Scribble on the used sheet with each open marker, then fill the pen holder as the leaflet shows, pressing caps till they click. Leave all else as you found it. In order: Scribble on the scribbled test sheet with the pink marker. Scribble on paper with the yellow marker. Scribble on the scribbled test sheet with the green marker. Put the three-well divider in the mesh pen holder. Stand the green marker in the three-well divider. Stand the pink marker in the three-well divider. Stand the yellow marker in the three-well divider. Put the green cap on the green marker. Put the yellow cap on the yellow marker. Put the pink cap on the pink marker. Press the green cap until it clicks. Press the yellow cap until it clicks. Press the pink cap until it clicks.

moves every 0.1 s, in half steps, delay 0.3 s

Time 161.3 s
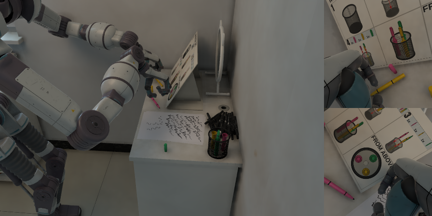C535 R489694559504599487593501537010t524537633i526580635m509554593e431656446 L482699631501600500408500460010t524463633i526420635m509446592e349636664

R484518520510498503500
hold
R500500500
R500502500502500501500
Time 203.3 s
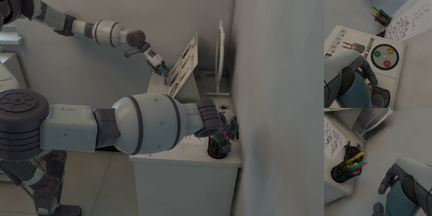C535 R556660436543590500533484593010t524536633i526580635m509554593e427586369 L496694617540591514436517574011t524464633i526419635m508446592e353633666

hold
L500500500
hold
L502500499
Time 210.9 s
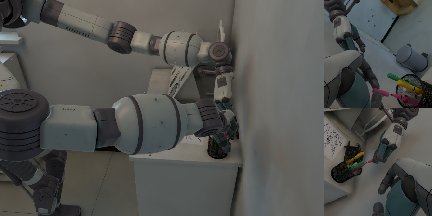C535 R556660436543590500533484593010t524536633i526580635m509554593e427586369 L563666479536591478526513596000t524457633i527431635m509445579e453616562

L500514500
L500520500
L500524500
L500526500
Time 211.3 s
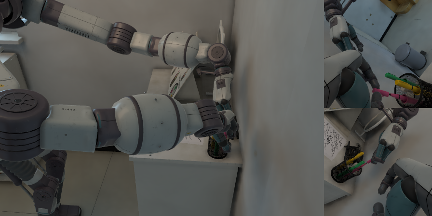C535 R556660436543590500533484593010t524536633i526580635m509554593e427586369 L562668478537591479527511596000t524457633i527431635m509445579e453617562

L500526500
L498520499
L498518499
hold
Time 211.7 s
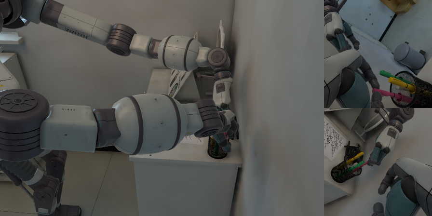C535 R556660436543590500533484593010t524536633i526580635m509554593e427586369 L563672478537591479527512596000t523457633i527431635m509445579e453618560

hold
Lt502495498i501504498m500499500
Lt501498499i500502499m500499500
Lt500501500i500499500m500501500
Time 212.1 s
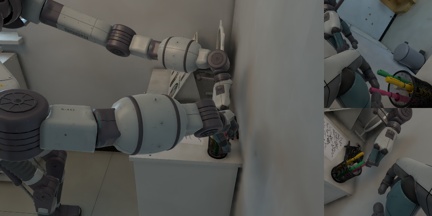C535 R556660436543590500533484593010t524536633i526580635m509554593e427586369 L562674478537591479526512596000t523457632i527431635m509445579e453619560

Lm500501500
Lt500501500i500499500
Lt500501500i500499500
Lt500503500i499497500
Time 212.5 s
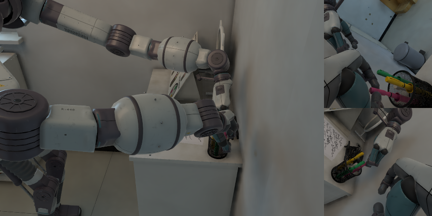C535 R556660436543590500533484593010t524536633i526580635m509554593e427586369 L562674479536591479526512596000t523458632i527430635m509445579e452619560

Lt501508502i499491500m500500504
Lt501506501m500500507
Lt501503500m500501510
Lt501499500i500499500m500501509
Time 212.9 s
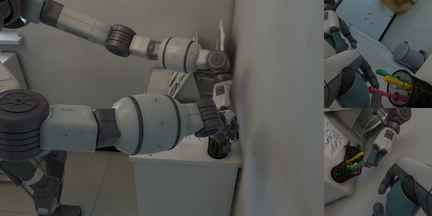C535 R556660436543590500533484593010t524536633i526580635m509554593e427586369 L562674478537591479527512596003t523460632i527427635m509445579e452619560

Lm500500507
Lt500499500
hold
hold
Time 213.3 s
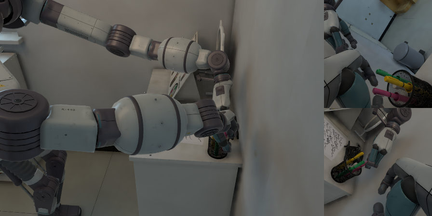C535 R556660436543590500533484593010t524536633i526580635m509554593e427586369 L562675478537591479527512596010t524464633i526420635m509446591e452619560

Rt505502502i499504502m500500501
Rt531517503i499524510m499499518
Rt553538494i500557509m497536555
Rt554558477i508582488m497600553
Rt528567462i509569475m499625516
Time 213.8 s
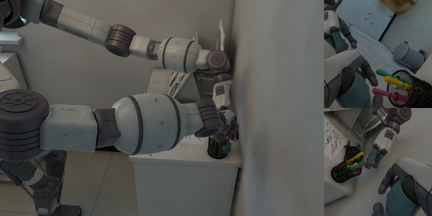C535 R556660436543590500533484593010t533540636i525587640m509553597e427586369 L562675478537591479527512596010t524464633i526420635m509446592e452619560

Rt497558461i511539476m501594482
Rt484536474i507514487
Rt490514488i503500501m500508493
Rt496493505i493472523m499475515
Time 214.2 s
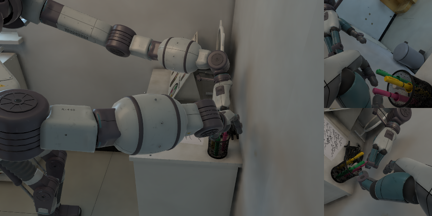C535 R556660436543590500533484593040t587612602i533673624m506673640e427586369 L562675478537591479527512596010t524464633i526420635m509446592e452619560

Rt494473515i488433537m499417519
Rt481455517i490400528m501382480
Rt466445505i497411509m503405446
Rt465456494i501447496m502456445
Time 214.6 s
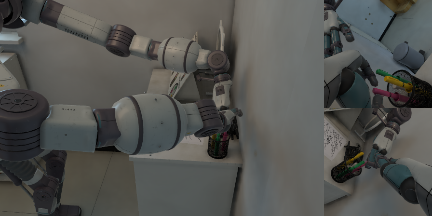C535 R556660436543590500533484593011t573617600i529648645m505649651e427586369 L562675478537591479527512596010t524464633i526420635m509446592e452619560

Rt475471495i501481496
Rt486486497i500495499m501499491
Rt496497497i501495499
R500500508503502503500t498499498i500498499 L499486502
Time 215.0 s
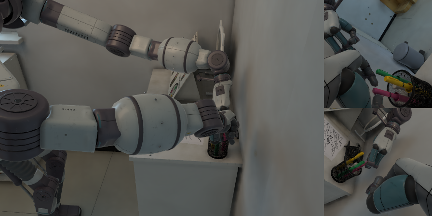C535 R556660436543590500533484593000t541563606i525563654m508555598e427586369 L562675478537591479527512596010t524464633i526420635m509446592e452619560

R500498523509504511500t498500498i500498500 L499458504
R500494535516506515500t499501498 L482448518500498500500t500504500i499496500
R500494542520508518500t499501498i500499500 L456460537499492504500t500508501i499492500
R500496542521510521500e520504518 L435480552498486506500t500510501i499490500e465554615
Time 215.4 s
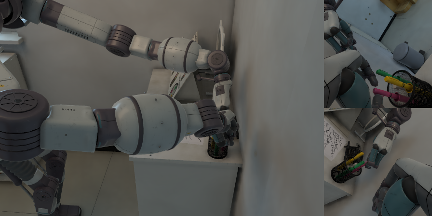C535 R556660438540592503535482592000t531554602i526560654m509555593e428586370 L562670479537591479526511596010t524464633i526421635m509446592e453618562

R501492548523510521500i500499500 L423486557496484505500t499511502i498489502
R501490548523510521500i500499500 L414494560496484507500t498511508i498489508
R499496548524510524500 L409500561495482509500t497508508i498494507
R500498552523510521500 L412494560497480510500i498496506
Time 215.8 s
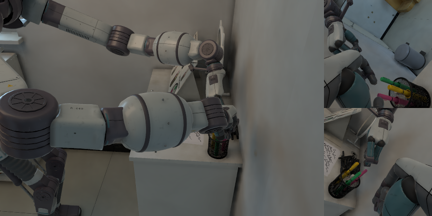C535 R556658448527595516544473586000t530555600i526560654m509555593e432588374 L550664489537591483517512598025t524474634i525410636m509446592e446628584

R498508564518508518500e522510525 L414496560498482508500
R497518576513506512500e523510528 L413496562498482508500t499500501
R496520565e518510524 L411498564497482510500t500500501
R495516546502500501500e512506516 L413496562497482510500t501501501
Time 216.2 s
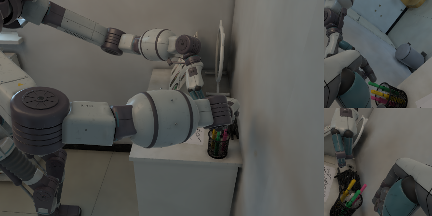C535 R555658459514595529554468578000t530554600i526560654m509555593e436590379 L533663501535593486504514599037t521482642i523402644m509446592e432638607

R498506522 L412494560498480508500
L412498560500480508500
R501498498 L414494560498482508500
L413494562497482510500
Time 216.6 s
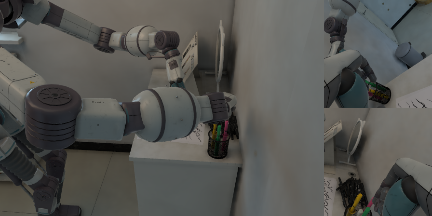C535 R554662472511594532557468576000t530554600i526560654m509555593e440592383 L514662515532594489489515598038t521482643i522402645m509446592e417642625

L413498562499480510500
L415494563500480508500
L413496562500482508500
L419496558498484508500
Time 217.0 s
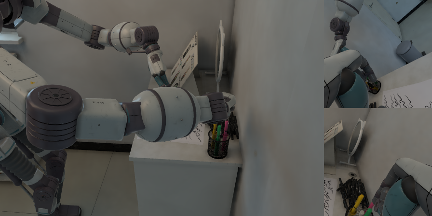C535 R554662472511594532557467576000t530554600i526560654m509555593e439592383 L494661528528596493473515595038t522482644i522402645m509446592e400642641

L437496546498486506500
L458498531501490504500
L481500515
hold
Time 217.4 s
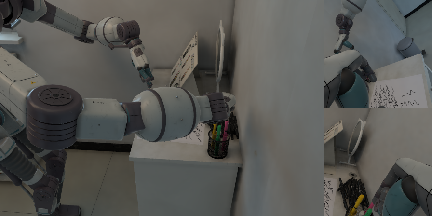C535 R554662472511594532556467576000t530554600i526560654m509555593e439592383 L475660542524597495459515590038t522482644i522402645m509446592e384638654

L501500498499500502500
L500500500
R500502500
R499514498
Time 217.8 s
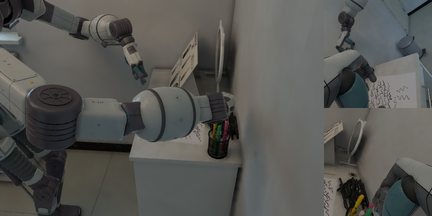C535 R554662472511594532557467576000t530554600i526560654m509555593e439592383 L472660544523597496457514589038t522482644i522402645m509446592e381637656

R499526498
R501530498
R501524498
R500520500
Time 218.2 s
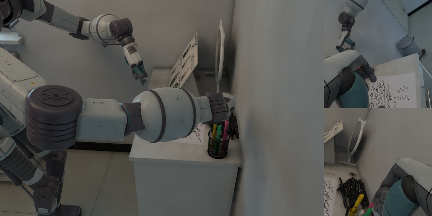C535 R554664471511594532557467576000t530554600i526560654m509555593e439594383 L472660544523597496456514589038t522482644i522402645m509446592e381637656

R500518500
R500520500
R498524499
hold
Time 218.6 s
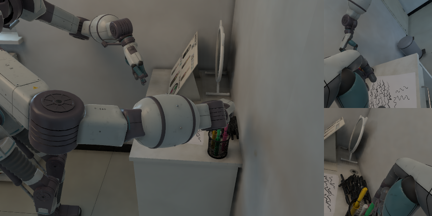C535 R554669471511594533556467576000t530554600i526560654m509555593e439597384 L472659544523597496456514589038t522482644i522402645m509446592e381637656

hold
hold
hold
hold
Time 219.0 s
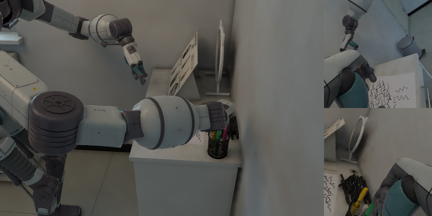C535 R554669471512594533556467575000t530554600i526560654m509555593e439598385 L472660544523597496456514589038t522482644i522402645m509446592e381637656

hold
hold
hold
hold
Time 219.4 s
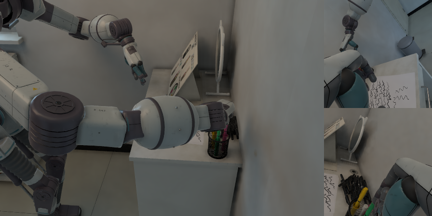C535 R554669472512594533556467575000t530554600i526560654m509555593e439598384 L472660544523597496456514589038t522482644i522402645m509446592e381637656

R499498504
R497480512e503474497
R495480532e510474503
R492486548e512482510
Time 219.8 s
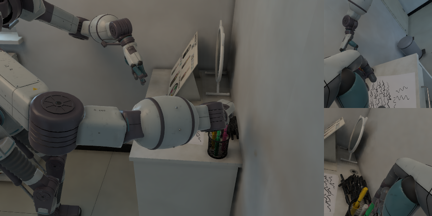C535 R554669472511594533557467576000t530554600i526560654m509555593e439597384 L472660544523597496456514589038t522482644i522402645m509446592e381637656

R487508546
R492510533
R495520517
R499522504
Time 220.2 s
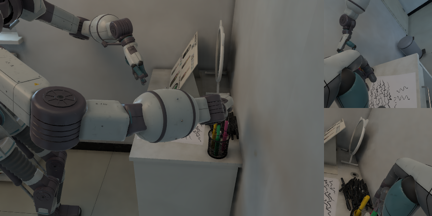C535 R552666479511594532557467576000t530554600i526560654m509555593e441594386 L472660544523597496456514589038t522482644i522402645m509446592e381637656

R501520498
R498526499
R498526499i500499500
R499524498
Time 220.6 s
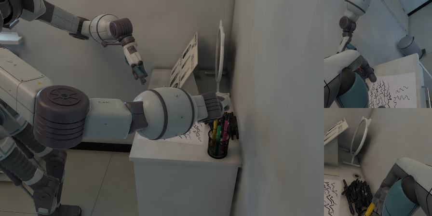C535 R552668482511594533556467576000t530554600i526560654m509555593e442595387 L472659544523597496457514589038t522482644i522402645m509446592e381637656

hold
Ri501495499
hold
R501516498i501493498
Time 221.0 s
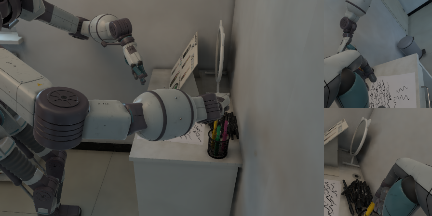C535 R552669483512594533556466575000t530554600i525564655m509555593e441596387 L472660544523597496456514589038t522482644i522402645m509446592e381637656

R504496499i501494498
R514480496e509478505
R535482487e514488517
R547490480i499500500e519506528
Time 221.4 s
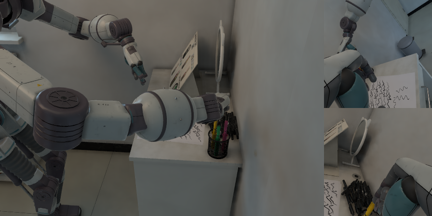C535 R552668482511594533556467576000t530554600i526559654m509555593e442596387 L472660544523597496456514589038t522482644i522402645m509446592e381637656

R539512482i500501500e516518530
R529516487i500501500
R514518494i500501500
R502522499
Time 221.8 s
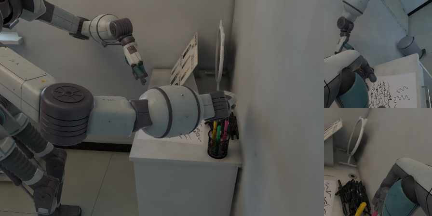C535 R559666479511594533556467576000t530554600i526559653m509555593e445596392 L472660544523597496456514589038t522482644i522402645m509446592e381637656

R499522498i499502501
R499526498
R501526498
Ri500499500
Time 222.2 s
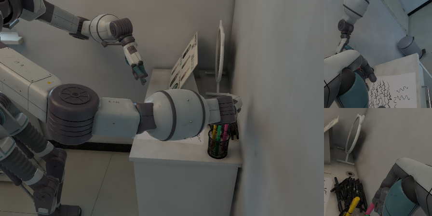C535 R562669478511594533556467576000t529554600i526560654m509555593e446599394 L472659544523597496456514589038t522482644i522402645m509446592e381637656

R498524499i500498499
Ri501496499
Ri501496499
R498522499i501491497
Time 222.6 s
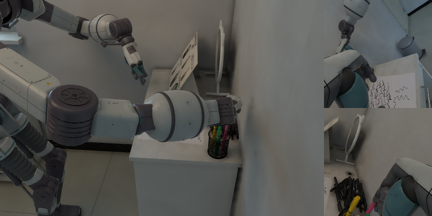C535 R562669478512594533556466575000t530554600i525564655m509555593e445599394 L472660544523597496456514589038t522482644i522402645m509446592e381637656

R500500500i501493498
R499478496i501492498
R491458472498504501500i501494498e487460465
R476448445500508500500i500499500e469450441
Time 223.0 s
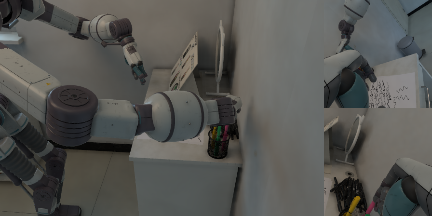C535 R562669478512594533556466575000t530554600i525563655m509555593e445599394 L472660544523597496457514589038t522482644i522402645m509446592e381637656

R462460422500512500500i500502501
R457476411500514500500
R456486406500516500500
R458488409500516500500e436472432
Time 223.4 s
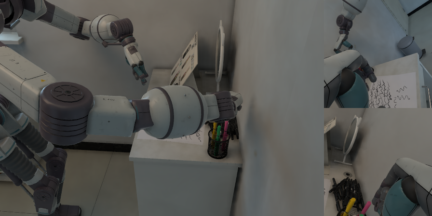C535 R559660470513594532560467573000t530554600i526559653m509555593e439590382 L473659544523597496457514589038t522482644i522402645m509446592e381637656

R459486411499514502500e437470438
R460486414501514502500e440476447
R465492427501512502500
R476488445500510500500
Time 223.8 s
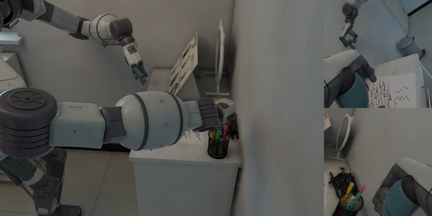C535 R549656447518594529569467565000t530554600i526560654m509555593e425584367 L472659544523597496457514589038t522482644i522402645m509446592e381637656

R487500471
hold
L502502501
hold
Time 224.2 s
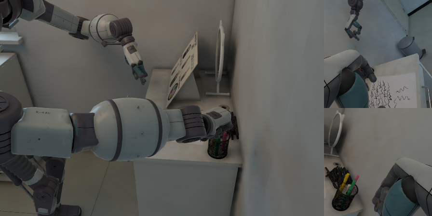C535 R543654435519594529574467559000t530554600i526560654m509555593e416581360 L472659544523597496457514589038t522482644i522402645m509446592e381637656

hold
Rt500501505i499509502m499500504
Rt498494530i498525505m499501522
Rt495467550i501549504m497525548
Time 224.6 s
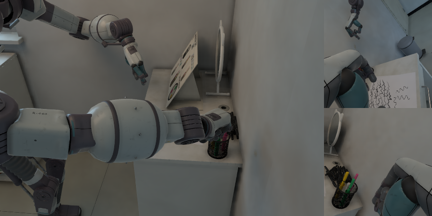C535 R543654435519594528574467559000t530554600i526560654m509555593e416581360 L472660544523597496456514589038t522482644i522402645m509446592e381637656

Rt493437544i503557498m497565554
Rt495443523i505541496m498564537
Rt497462503i504524495m500544512
Rt499485498m501521501
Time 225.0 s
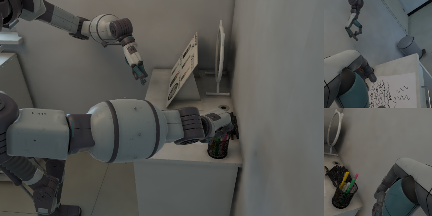C535 R543654435519594528574467559022t526538641i525596659m507565630e416581360 L472660544523597496456514589038t522482644i522402645m509446592e381637656

Rm500512500
Rt500498499
hold
hold
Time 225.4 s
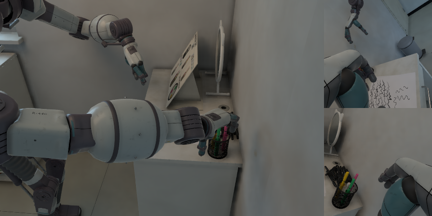C535 R543654435519594528574467559119t522488652i530630654m506625655e416581360 L472660544523597496456514589038t522482644i522402645m509446592e381637656

hold
hold
hold
hold
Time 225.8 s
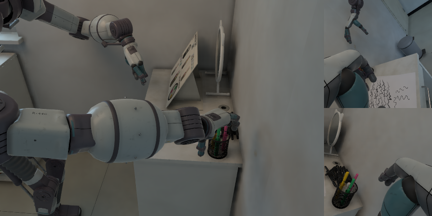C535 R543654435519594528574467559119t522487652i530630653m505630655e416581360 L472660544523597496456514589038t522482644i522402645m509446592e381637656

hold
hold
hold
hold
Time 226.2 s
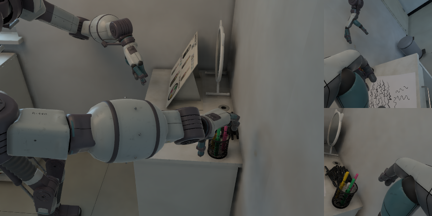C535 R543654435519594528574467559119t522487652i530630653m505630655e416581360 L472660544523597496456514589038t522482644i522402645m509446592e381637656

hold
hold
hold
hold
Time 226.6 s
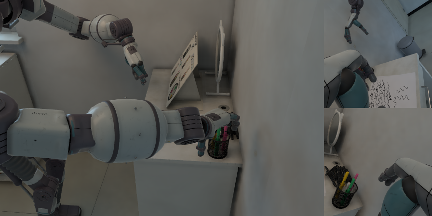C535 R543654435519594528574467559119t522487652i530630653m505630655e416581360 L472660544523597496456514589038t522482644i522402645m509446592e381637656

done
